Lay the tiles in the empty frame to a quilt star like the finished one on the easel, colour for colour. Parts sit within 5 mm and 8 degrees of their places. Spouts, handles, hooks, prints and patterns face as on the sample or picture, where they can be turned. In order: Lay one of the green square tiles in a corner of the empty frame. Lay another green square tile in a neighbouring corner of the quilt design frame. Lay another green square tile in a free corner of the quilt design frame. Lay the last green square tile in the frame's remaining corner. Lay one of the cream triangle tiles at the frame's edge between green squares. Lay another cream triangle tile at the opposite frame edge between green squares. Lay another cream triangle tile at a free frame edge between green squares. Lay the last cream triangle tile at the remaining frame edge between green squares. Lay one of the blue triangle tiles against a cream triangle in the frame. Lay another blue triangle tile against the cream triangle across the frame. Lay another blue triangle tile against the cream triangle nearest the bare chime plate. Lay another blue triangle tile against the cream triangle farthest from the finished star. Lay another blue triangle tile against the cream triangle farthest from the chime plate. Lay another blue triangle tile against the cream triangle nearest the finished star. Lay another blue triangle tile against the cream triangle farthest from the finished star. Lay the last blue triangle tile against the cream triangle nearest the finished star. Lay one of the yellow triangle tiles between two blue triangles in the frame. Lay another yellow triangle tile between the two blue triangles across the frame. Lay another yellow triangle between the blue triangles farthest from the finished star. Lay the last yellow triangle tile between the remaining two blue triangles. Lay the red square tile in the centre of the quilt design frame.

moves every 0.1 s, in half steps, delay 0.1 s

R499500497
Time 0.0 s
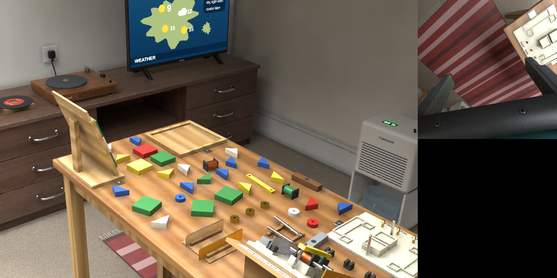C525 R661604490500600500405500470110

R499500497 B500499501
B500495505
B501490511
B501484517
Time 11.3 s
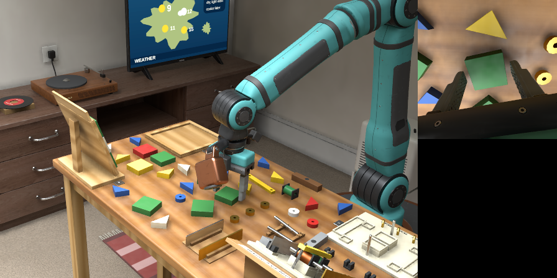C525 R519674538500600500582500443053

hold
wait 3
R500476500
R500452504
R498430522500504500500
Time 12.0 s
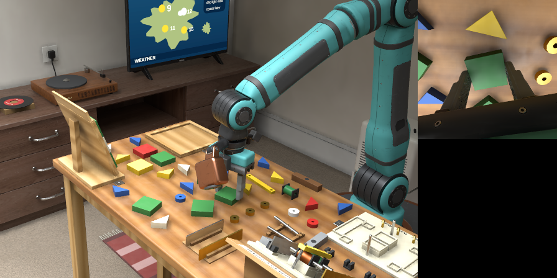C525 R519672538500600500582500443052

R494426548500506500500
R489440583500508500500
R485458613500510500500
R483478632500510500500
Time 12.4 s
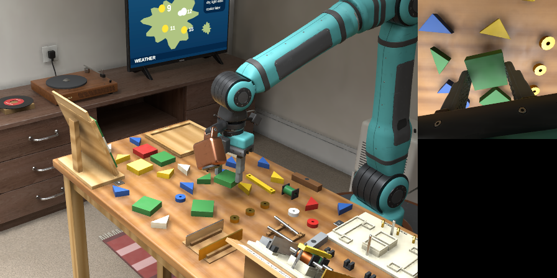C525 R517661546500600500580500440052

R483490639500510500500
R482496641500510500500
R481500643502510501500
R481502643502512501500
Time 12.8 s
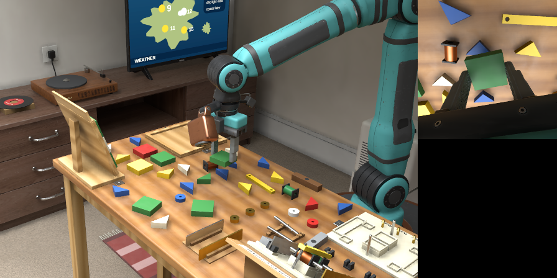C525 R514659568500600499577499436052

R481502643502512501500
R481502643502510501500
R481502643503510499500
R482504646503510499500
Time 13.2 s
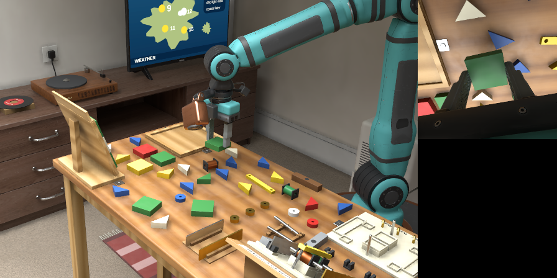C525 R511659590500600499572499431052

R483508644503510499500
R481516643502510501500
R483526635502510501500
R487536607502510501500
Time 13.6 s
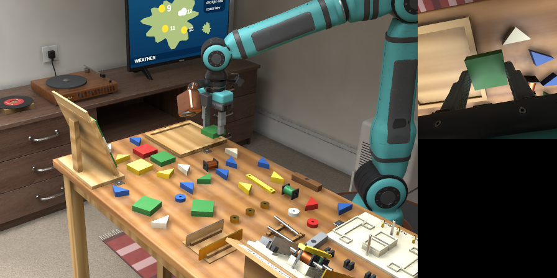C525 R508660613500600499568499427052

R492542570
R497534536
hold
hold
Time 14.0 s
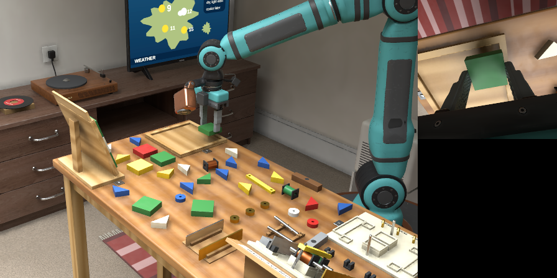C525 R506666624500600499566499424052

R502502501500502500500
hold
hold
R502500501500500500500
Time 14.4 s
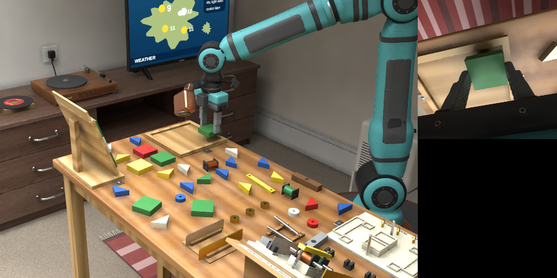C525 R506667625500600499565499424052

R501504498
R502508497
R502512497
R502514497
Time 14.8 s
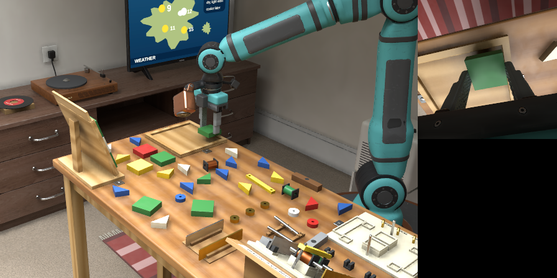C525 R506667624500600499565499424052

R501516498
R501516498
R503516499
R503516499
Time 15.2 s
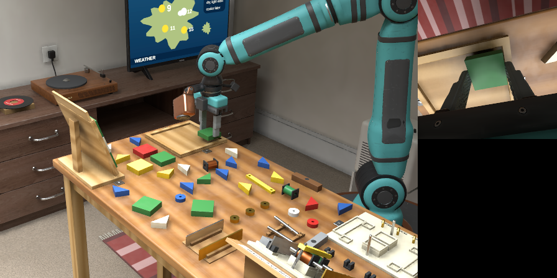C525 R506670624500600499565499424052

R504516500
R504514500
R507510500
hold
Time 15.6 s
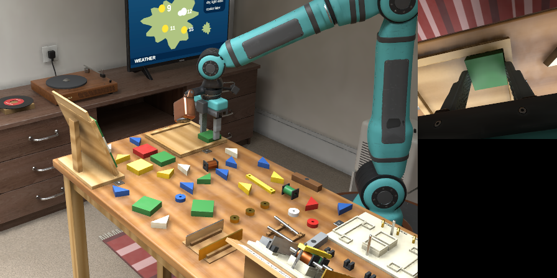C525 R507672624500600499565499424052

hold
hold
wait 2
R503502499500500500515
hold
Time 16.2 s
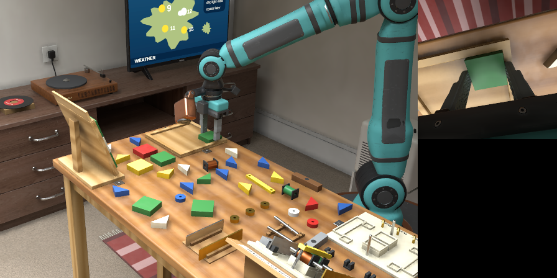C525 R507672624500600499565499424053

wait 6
R503500499
hold
hold
R503478499
R501458494500502500500
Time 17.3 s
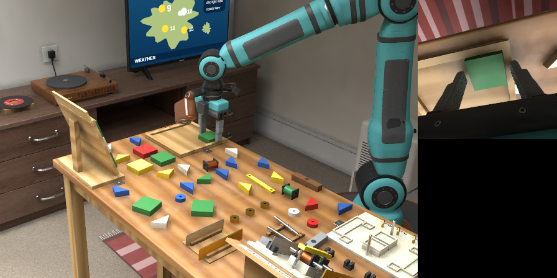C525 R507672624500600499565499424067

R501444468500508500500
R501448437500516500500
R498462403500522500500
R497476379500526500500
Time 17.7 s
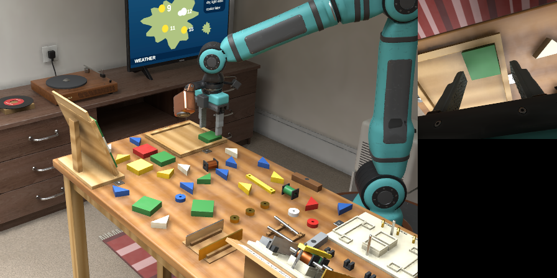C525 R507665620500600499562499422067

R496490364500528500500
R496496357500530500500
R497500355500530500500
R495500354500530500500
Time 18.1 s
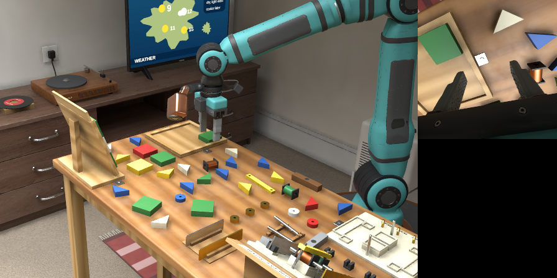C525 R506662600500600500550500413067

R495500354497530501500
R495500354497530501500
R495502354497528501500
R495502354500528500500
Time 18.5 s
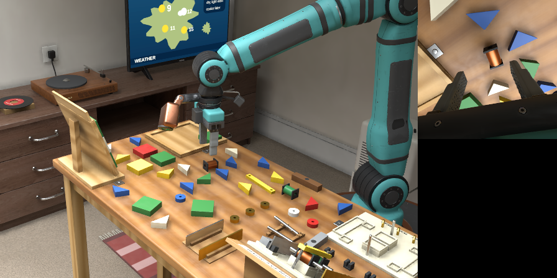C525 R505662575500600500533500406067

R497502355500528500500
R497502355500530500500
R497502355497530501500
R494504356497530501500
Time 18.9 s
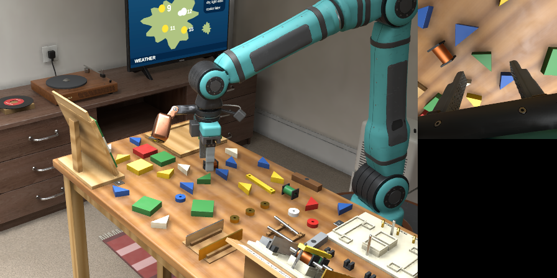C525 R504662552500600501518501402067

R494510356497528501500
R495516361498528499500
R498526389500524500500
R498530422500520500500
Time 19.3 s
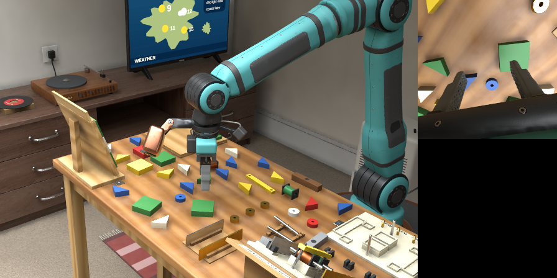C525 R502663532500600500504500400067

R499524460
hold
hold
R503502499
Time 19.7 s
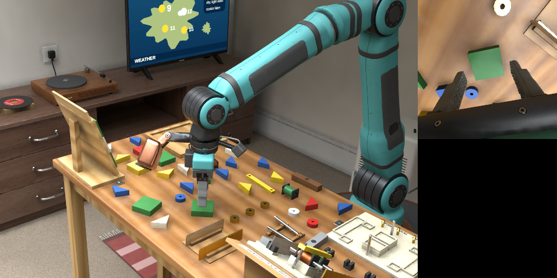C525 R502667522500600500495500400067

hold
hold
R501514503500502500500
R500526504
R500536504
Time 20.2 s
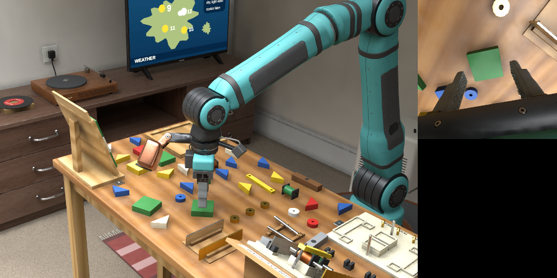C525 R502667521500600500495500400067

R501536503
R502528501
R502520501
hold
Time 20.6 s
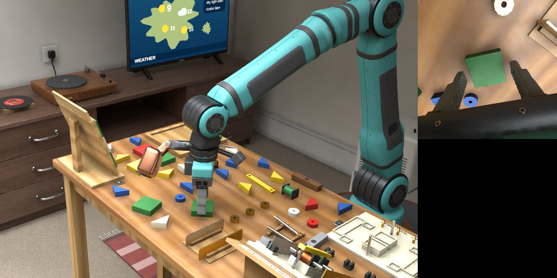C525 R502673522501600500494500400067

hold
hold
R502500501499500502475
hold
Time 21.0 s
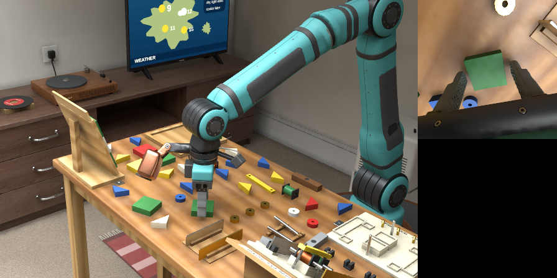C525 R502674522501600500494500400067

R502500501
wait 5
R501500503
hold
hold
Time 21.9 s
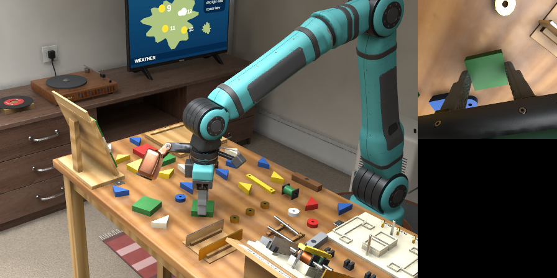C525 R502674522500600500494500400052

hold
R500476500
R500452504500502500500
R498430522500510500500
R494428548500520500500
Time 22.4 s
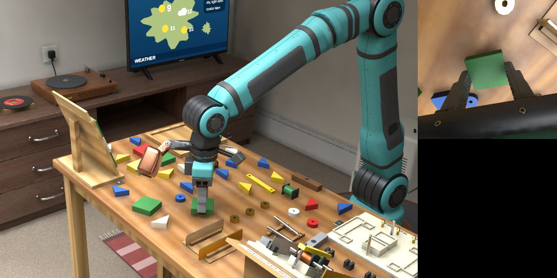C525 R502670522500600500493500400052

R485440582500528500500
R480458610500532500500
R476476628501532498500
R476488635501534498500
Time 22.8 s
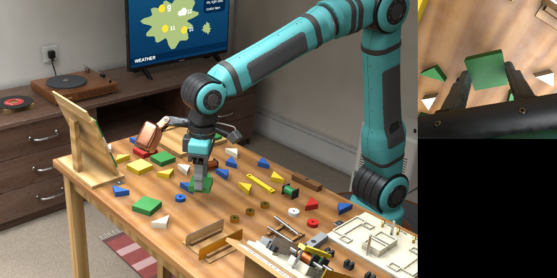C525 R499660535500600499479499402052

R474496639501534498500
R476500640502534501500
R476502640502534501500
R476502640502534501500
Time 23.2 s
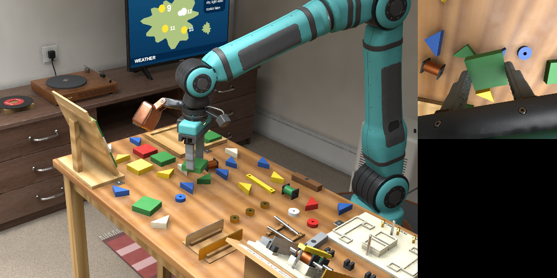C525 R495659557501600499461499408052

R475502641502534501500
R475502641502534501500
R475502641502534501500
R476506640503534499500
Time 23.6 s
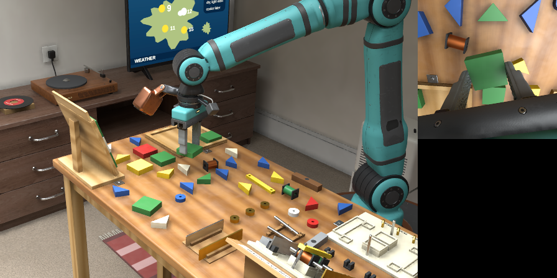C525 R491659579500600499444499417052

R477516638503534499500
R476526631503532499500
R483536602502528501500
R489540568502522501500
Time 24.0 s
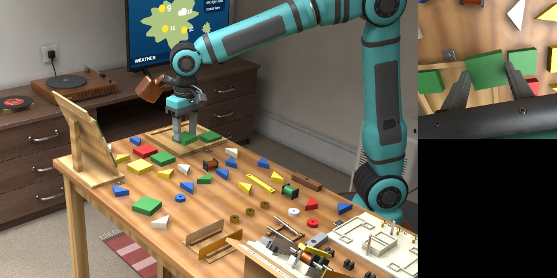C525 R487662601501600499430500429052

R495532535502514501500
hold
R501508505
hold
